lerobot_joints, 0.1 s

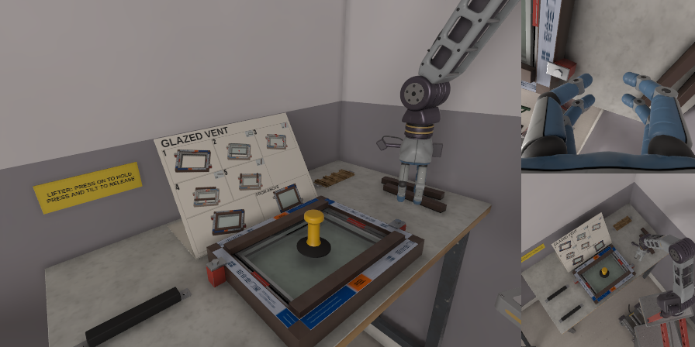R joints -17 24 126 0 30 57, 675 128 87, 0 0 -100, 77 -64 -1, 43, tips 18 -29 146, 18 29 147, -18 30 146, -18 -30 147. Torso joints 445. Base. Camera 107 625 429, 91 -18 -37, -22 -97 -6
{"j1.pos": -17.2, "j2.pos": 24.1, "j3.pos": 126.4, "j4.pos": 0.5, "j5.pos": 29.8, "j6.pos": 56.8, "grip.pos": 34, "thumb_x.pos": 18.1, "thumb_y.pos": -29.5, "thumb_z.pos": 146.1, "index_x.pos": 18.4, "index_y.pos": 29.4, "index_z.pos": 146.8, "middle_x.pos": -18.4, "middle_y.pos": 29.6, "middle_z.pos": 146.5, "ring_x.pos": -18.4, "ring_y.pos": -29.5, "ring_z.pos": 146.6, "t1.pos": 444.9, "forward.pos": 0.0, "left.pos": 0.0, "turn_left.pos": 0.0}

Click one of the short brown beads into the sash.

{"j1.pos": -9.6, "j2.pos": 26.8, "j3.pos": 122.7, "j4.pos": -0.6, "j5.pos": 30.2, "j6.pos": 63.6, "grip.pos": 34, "thumb_x.pos": 18.1, "thumb_y.pos": -30.1, "thumb_z.pos": 146.1, "index_x.pos": 18.4, "index_y.pos": 29.4, "index_z.pos": 146.7, "middle_x.pos": -18.4, "middle_y.pos": 29.3, "middle_z.pos": 146.5, "ring_x.pos": -18.4, "ring_y.pos": -28.9, "ring_z.pos": 146.6, "t1.pos": 444.9, "forward.pos": 0.0, "left.pos": 0.0, "turn_left.pos": 0.0}
